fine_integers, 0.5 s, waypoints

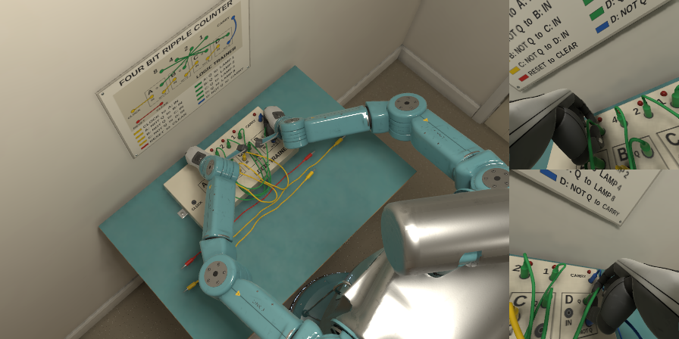R 608 -133 67, 12 14 -98, 82 -58 1, 0, tips 18 37 105, 19 54 106, 7 44 66. L 655 70 67, 6 -17 -98, -97 -26 -1, 0, tips 17 -37 104, 19 -55 106, 7 -44 68. Base. Camera 151 345 1387, 27 -26 -93, -69 -73 0
60763,-13336,6703,-27148,-14046,-2672,0,1766,3707,10451,1919,5447,10559,678,4391,6619,65459,7044,6687,24013,-18475,2342,0,1667,-3714,10423,1901,-5482,10582,677,-4369,6840,0,0,0

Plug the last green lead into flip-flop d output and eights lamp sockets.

59842,-14067,10056,-26907,-14637,-2571,567,1764,3301,10620,1795,6225,10773,612,4305,7176,64738,8542,10168,23933,-18731,2122,499,1769,-3304,10631,1806,-6086,10744,602,-4455,7285,-5,4,1
